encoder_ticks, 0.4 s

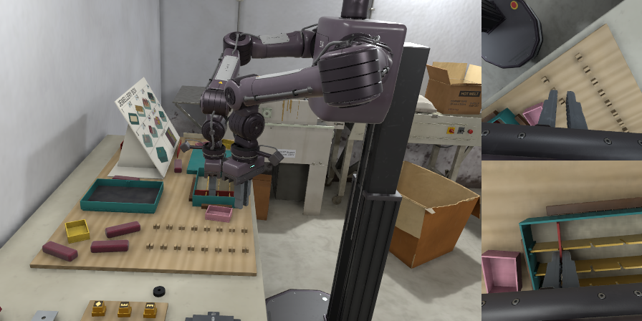R joints 86 -5 -115 77 -65 2 -7, 427 74 41, 0 0 -100, 0 -100 0, 2. L joints 102 70 -120 128 -73 -7 106, 344 277 123, -1 0 -100, 64 77 0, 12. Torso joints 836. Base. Camera 390 1134 592, -4 -92 -38, -100 2 6
3027,1988,735,2919,1309,2067,1970,2,3213,2843,686,3503,1214,1963,3255,12,836,0,0,2048

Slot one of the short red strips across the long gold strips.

3022,1986,731,2913,1314,2064,1967,12,3213,2843,687,3503,1214,1963,3255,12,836,0,0,2048
